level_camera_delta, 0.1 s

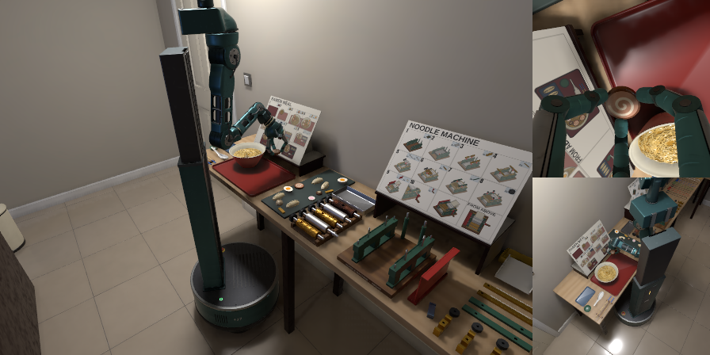R 21 691 1483, 9 99 8, -98 7 18, 42, tips 0 -28 152, 26 15 152, -25 15 152. Base. Camera 836, -2 50 87, 100 5 0

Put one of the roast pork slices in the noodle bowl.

R460504540500474501485t500503499i497499498m504498499 B500500500
